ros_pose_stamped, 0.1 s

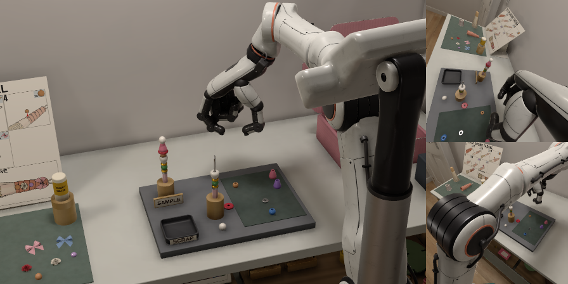R 637 -131 167, -16 -3 -99, 81 57 -15, 25, tips 23 34 155, 24 99 157, 9 62 105, -14 57 94, -30 56 84. Camera -509 717 1016, 70 -48 -52, -58 -82 -3
pose: {position: {x: 0.6371, y: -0.1306, z: 0.1671}, orientation: {x: -0.462, y: -0.883, z: 0.054, w: 0.065}}
gripper: {position: 0.0246}
thumb: {thumb_x: 0.0232, thumb_y: 0.0344, thumb_z: 0.1549}
index: {index_x: 0.0235, index_y: 0.0986, index_z: 0.1566}
middle: {middle_x: 0.0092, middle_y: 0.0621, middle_z: 0.1052}
ring: {ring_x: -0.0143, ring_y: 0.0568, ring_z: 0.0937}
little: {little_x: -0.0303, little_y: 0.0556, little_z: 0.0844}

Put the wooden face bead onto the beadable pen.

pose: {position: {x: 0.6385, y: -0.1345, z: 0.1310}, orientation: {x: -0.515, y: -0.856, z: 0.007, w: 0.047}}
gripper: {position: 0.0248}
thumb: {thumb_x: 0.0231, thumb_y: 0.0345, thumb_z: 0.1548}
index: {index_x: 0.0242, index_y: 0.0989, index_z: 0.1561}
middle: {middle_x: 0.0092, middle_y: 0.0621, middle_z: 0.1053}
ring: {ring_x: -0.0145, ring_y: 0.0571, ring_z: 0.0930}
little: {little_x: -0.0304, little_y: 0.0561, little_z: 0.0840}
